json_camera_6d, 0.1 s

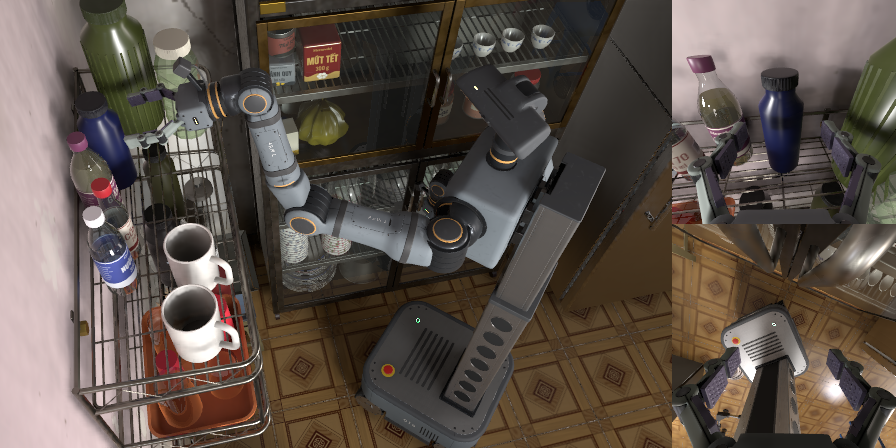R 307 14 2030, -4 59 81, 83 -43 35, 106. L -368 -186 1126, -98 21 5, -14 -80 58, 94. Camera 2326, 4 -58 -81
{"right": {"position": [0.307, 0.014, 2.030], "rotation": [-0.552, -0.688, 0.470, 0.833, -0.429, 0.350], "gripper": 0.106}, "left": {"position": [-0.368, -0.186, 1.126], "rotation": [-0.168, -0.555, -0.815, -0.144, -0.804, 0.577], "gripper": 0.094}}

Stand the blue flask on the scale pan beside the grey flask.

{"right": {"position": [0.307, 0.014, 2.030], "rotation": [-0.552, -0.689, 0.470, 0.833, -0.429, 0.349], "gripper": 0.106}, "left": {"position": [-0.411, -0.175, 1.128], "rotation": [-0.166, -0.554, -0.816, -0.142, -0.805, 0.576], "gripper": 0.094}}
